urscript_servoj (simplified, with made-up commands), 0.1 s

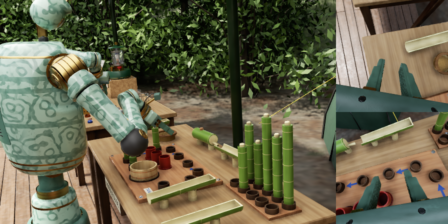R joints 30 34 -53 130 41 -127 -63, 449 -191 198, 69 -21 -69, -30 -96 -1, 45. L joints 116 70 -119 128 96 -106 -36, 426 389 288, 30 37 -88, 79 -62 1, 28. Torso joints 375. Base. Camera -401 -1567 660, 51 83 -23, 84 -54 -8
right: servoj([0.5306, 0.5929, -0.9220, 2.2633, 0.7239, -2.2095, -1.1074])
right: rq_move(151)
left: servoj([2.0236, 1.2293, -2.0698, 2.2262, 1.6806, -1.8580, -0.6227])
left: rq_move(190)
set_torso([0.375])
set_base([0.000, 0.000, 0.0000])

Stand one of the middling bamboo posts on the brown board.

right: servoj([0.4867, 0.7704, -0.8497, 2.2918, 0.7347, -2.0904, -1.1020])
left: servoj([2.0237, 1.2286, -2.0700, 2.2262, 1.6810, -1.8589, -0.6216])
